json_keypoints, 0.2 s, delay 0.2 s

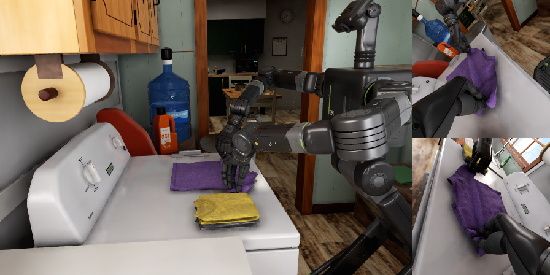R 444 -189 923, 9 -6 -99, 57 82 0, 0, tips 16 42 125, 23 56 126, 2 49 126, -12 47 121, -28 49 109. L 448 118 924, 11 1 -99, -7 100 0, 0, tips 15 -41 126, 22 -54 127, 1 -50 126, -12 -47 122, -28 -49 109. Base. Camera 593 1048 1353, -4 -96 -26, -100 5 -2
{"right": {"points": [433.6, -182.1, 1042.2, 438.6, -197.2, 922.9, 450.0, -180.8, 923.0], "thumb": [16.1, 41.8, 125.3], "index": [22.6, 55.8, 126.4], "middle": [1.6, 49.3, 125.7], "ring": [-12.4, 47.1, 121.4], "little": [-27.9, 49.0, 109.2]}, "left": {"points": [435.7, 117.2, 1043.4, 447.7, 127.9, 924.0, 449.2, 108.0, 924.1], "thumb": [14.7, -41.4, 125.8], "index": [22.1, -53.6, 126.6], "middle": [1.5, -49.9, 126.0], "ring": [-12.4, -46.6, 121.7], "little": [-27.8, -49.3, 109.1]}, "base": [0.0, 0.0, 0.000]}

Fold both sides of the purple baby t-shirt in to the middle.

{"right": {"points": [424.6, -194.0, 1051.8, 430.3, -208.8, 932.4, 440.8, -191.6, 932.5], "thumb": [20.1, 80.5, 104.4], "index": [19.0, 32.7, 115.6], "middle": [5.4, 37.7, 118.9], "ring": [-12.3, 47.2, 121.1], "little": [-27.7, 49.8, 109.2]}, "left": {"points": [434.5, 119.9, 1053.2, 446.6, 130.7, 933.9, 448.1, 110.7, 933.9], "thumb": [19.8, -83.3, 104.1], "index": [18.3, -27.6, 114.4], "middle": [5.0, -38.7, 119.7], "ring": [-12.4, -47.5, 121.7], "little": [-27.6, -50.1, 109.1]}}
